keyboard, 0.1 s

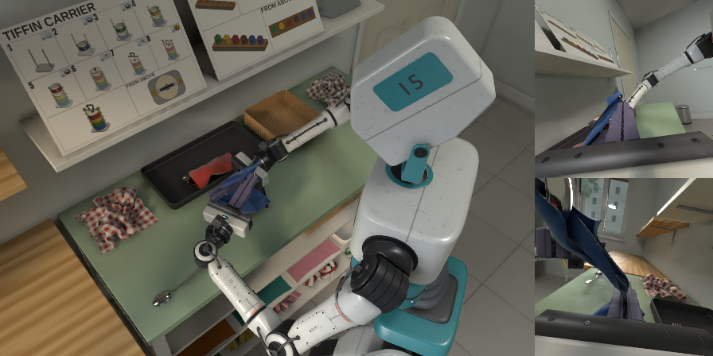R -155 1066 897, -74 8 -67, -68 -3 74, 3. L -39 989 897, 45 -16 88, 89 4 -45, 2. Base. Camera 1942, 0 74 67, 100 0 0

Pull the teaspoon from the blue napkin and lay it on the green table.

R> r3 w2 x3 L> d1 s1 x2
